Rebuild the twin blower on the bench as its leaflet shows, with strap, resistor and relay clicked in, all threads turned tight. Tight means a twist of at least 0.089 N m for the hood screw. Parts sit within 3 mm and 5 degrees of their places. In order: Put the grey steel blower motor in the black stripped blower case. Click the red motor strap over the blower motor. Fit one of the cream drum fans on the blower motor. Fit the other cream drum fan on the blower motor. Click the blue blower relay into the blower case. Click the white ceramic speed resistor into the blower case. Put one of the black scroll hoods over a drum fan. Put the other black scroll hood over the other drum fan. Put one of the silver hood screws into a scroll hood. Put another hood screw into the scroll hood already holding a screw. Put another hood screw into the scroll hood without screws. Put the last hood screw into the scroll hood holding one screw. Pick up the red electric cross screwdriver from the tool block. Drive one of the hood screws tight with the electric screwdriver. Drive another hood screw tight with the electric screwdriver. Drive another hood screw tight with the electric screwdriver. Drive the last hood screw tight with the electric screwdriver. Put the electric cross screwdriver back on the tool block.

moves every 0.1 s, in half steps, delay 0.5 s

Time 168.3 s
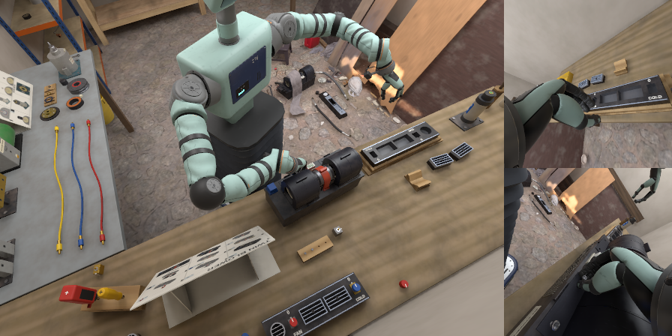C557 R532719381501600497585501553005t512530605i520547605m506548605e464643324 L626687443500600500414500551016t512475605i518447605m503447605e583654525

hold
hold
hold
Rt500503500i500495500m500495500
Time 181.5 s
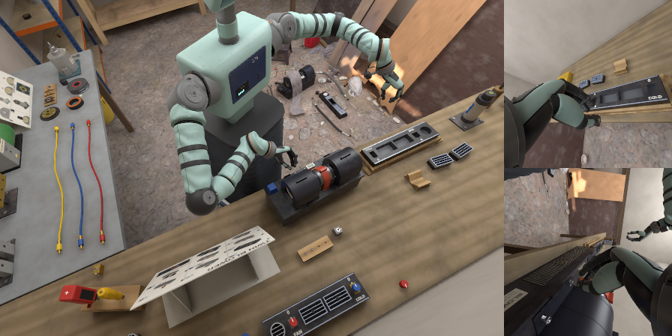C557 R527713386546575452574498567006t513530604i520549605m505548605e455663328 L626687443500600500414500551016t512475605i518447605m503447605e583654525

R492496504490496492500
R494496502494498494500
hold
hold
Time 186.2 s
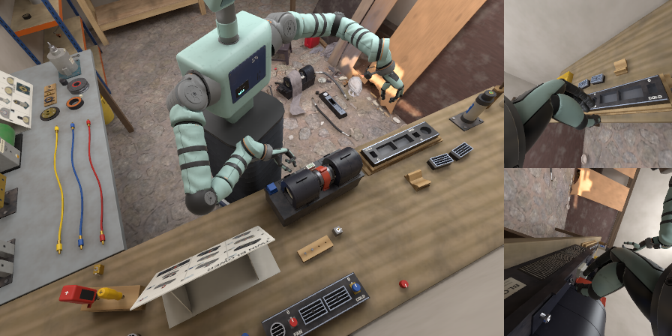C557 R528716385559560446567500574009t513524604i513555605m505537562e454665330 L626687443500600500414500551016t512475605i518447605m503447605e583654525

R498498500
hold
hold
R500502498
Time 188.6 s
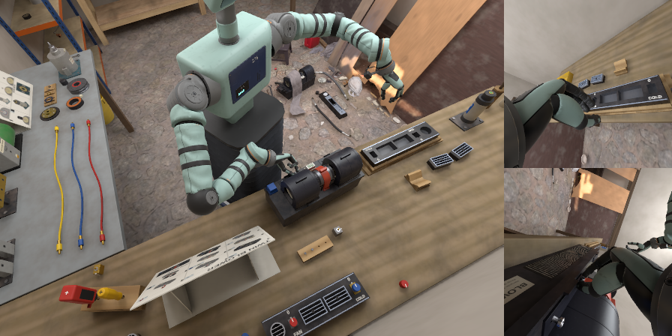C557 R530720383560560447566500575004t512528604i513551605m505537557e455664329 L626687443500600500414500551016t512475605i518447605m503447605e584654525

hold
hold
hold
hold
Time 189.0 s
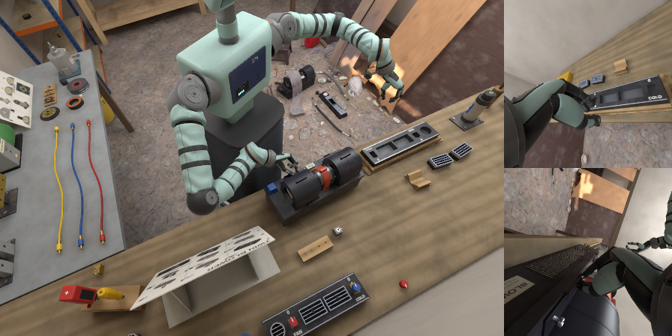C557 R531720383560560447566500575001t512529603i513549604m505537558e455664329 L626687443500600500414500551016t512475605i518447605m503447605e584654525

hold
hold
R498496500
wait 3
Rt500501500
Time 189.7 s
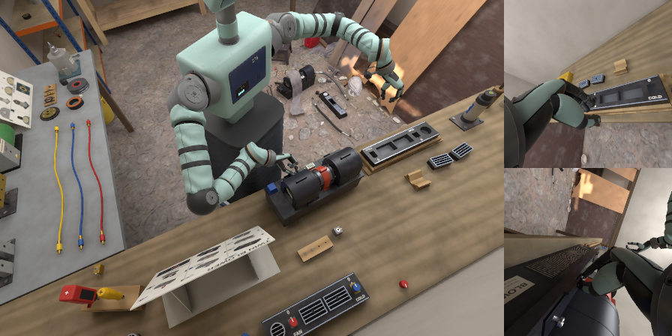C557 R531720383560560447566500575001t512529604i513549605m505537558e455664329 L626687443500600500414500551016t512475605i518447605m503447605e584654525

hold
hold
R498496500504500502500
R498496500508500504500i500498500
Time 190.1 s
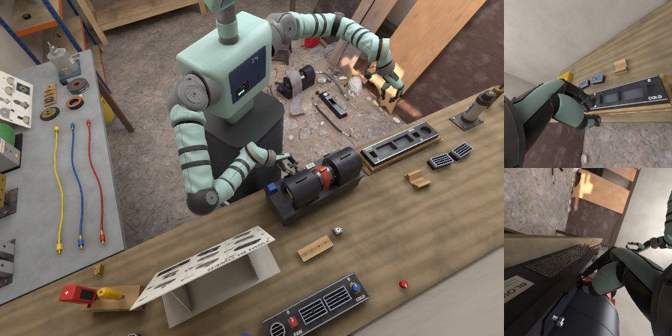C557 R531720383560560447566500575001t513530604i513549605m505537558e455664329 L626687443500600500414500551016t512475605i518447605m503447605e584654525

R498494498510500508500
R500494498514500510500t500502500
R500494496516500510500
R500494496518500512500i500498499
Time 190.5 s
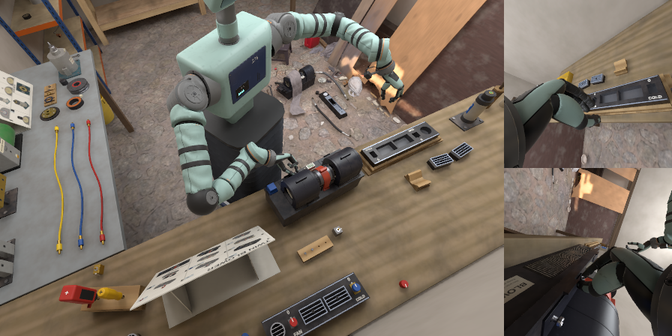C557 R531720383560560448566500575001t513530604i513549605m505537558e455664329 L626687443500600500414500551016t512475605i518447605m503447605e584654525

R500492498520500512500t500503499e510466488
R500494496520500512500e510466490
R500494496518500514500i500498500
R500494496518500512500
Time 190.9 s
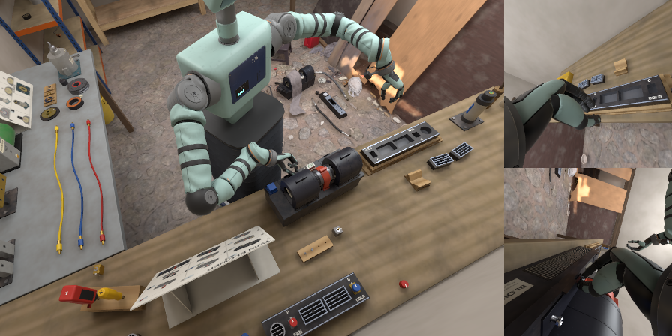C557 R531720383557567452566498575001t513530604i513549605m505537558e455661328 L626687443500600500414500551016t512475605i518447605m503447605e584654525

R500494498516500510500t500498501i500502501m500500505
R500494498512500508500t500501501i500498501
R500496498508500506500t500501501
R498498498506500504500t500503500i500496500
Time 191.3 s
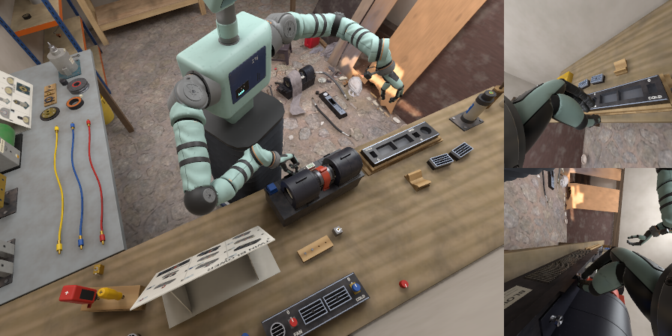C557 R531719382550578463566493575000t513532603i514547604m505537558e456655325 L626687443500600500414500551016t512475605i518447605m503447605e584654525

Rt500504500i501495499
hold
Rt500501500i500498500
Rt501503499i501495499m500500498
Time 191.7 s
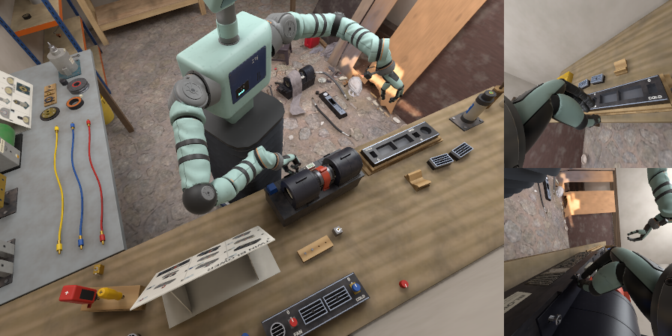C557 R531719382544586472567489573000t513532604i514548605m505537561e457650324 L626687443500600500414500551016t512475605i518447605m503447605e583654525

Rt501504498m500500497
Ri501494498
R498494500t500505499m500500497
R498492500
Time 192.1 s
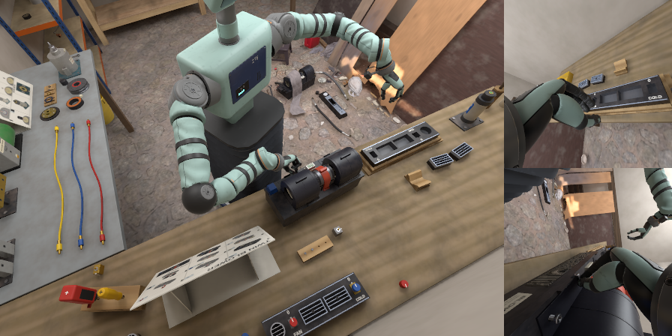C557 R531719382542587475567489573000t513534605i514544605m505537563e457649324 L626687443500600500414500551016t512475605i518447605m503447605e583654525

R498490500m500500498
R498488500
R498484502502502502500t501504498
R496480502504502504500i501496498
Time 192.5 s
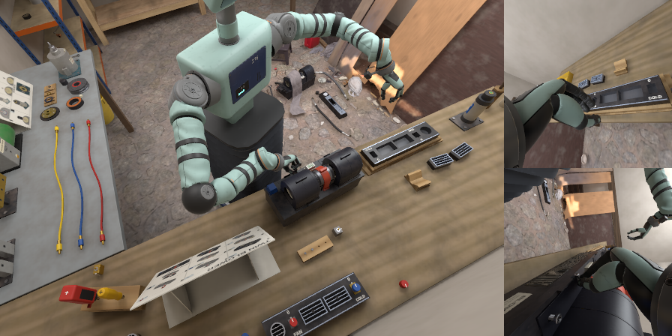C557 R531719382542587475567489573000t513534604i514542605m505537560e457649324 L626687443500600500414500551016t512475605i518447605m503447605e583654525

R498482502506504508500
R500486500506506510500i501496499
R498488500508508512500t500504499
R498490502508508512500
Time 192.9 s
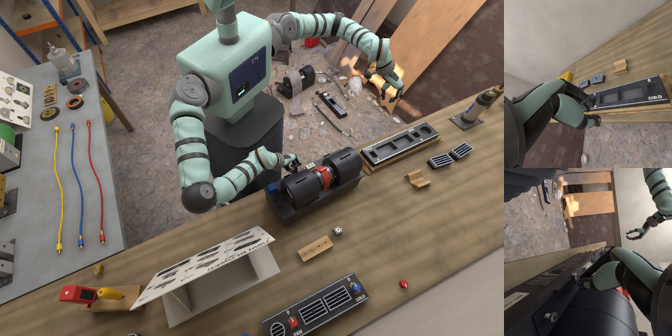C557 R531717382542587475567489573000t512534605i514543605m505537558e457648324 L626687443500600500414500551016t512475605i518447605m503447605e583654525

R498492502508508512500t500503499
R498492500508508512500
R498490500510508512500i500497499
R498490502510508512500
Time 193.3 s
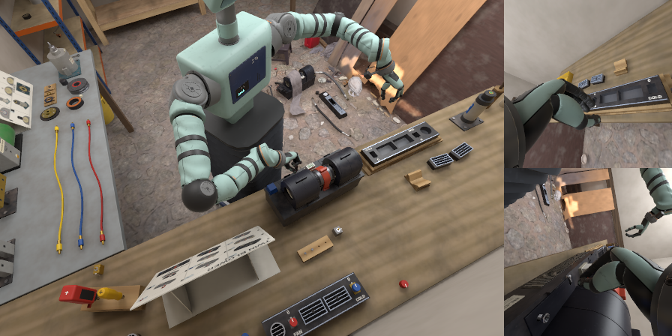C557 R531714382535591477571490570000t513534604i515543606m505537557e459642323 L626687443500600500414500551016t512475605i518447605m503447605e583654525

R500490500508508512500
R500490500508508512500
R498492502508508512500
R498492500508508512500
